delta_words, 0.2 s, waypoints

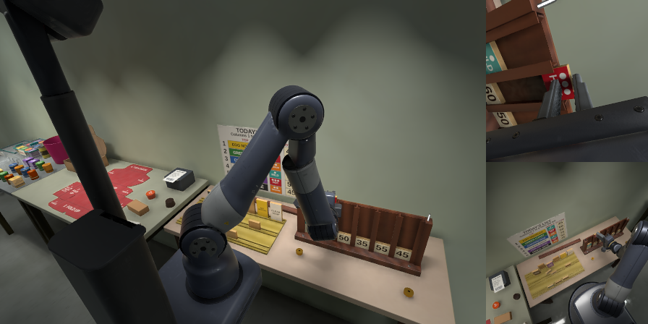R 240 554 725, 35 27 90, 9 -96 25, 20. Base. Camera 764, -5 46 89, 99 11 0

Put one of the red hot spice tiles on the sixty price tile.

R right 2 down 8 away 4 tipaway 0 close 1 B500500500
